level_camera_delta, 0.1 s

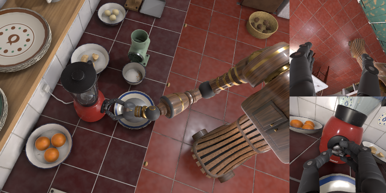R -125 1112 419, -97 16 16, 9 -39 92, 27, tips 0 -21 145, 23 14 144, 0 24 147, -23 13 144. L 633 665 -400, 0 100 0, -47 0 88, 126, tips 0 76 145, 23 -74 147, 0 -74 147, -23 -74 147. Camera 1195, 5 91 40, 100 -6 0

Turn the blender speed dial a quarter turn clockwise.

R499499502500500500503t500498500i500502500m500502500r500502500 L500499500
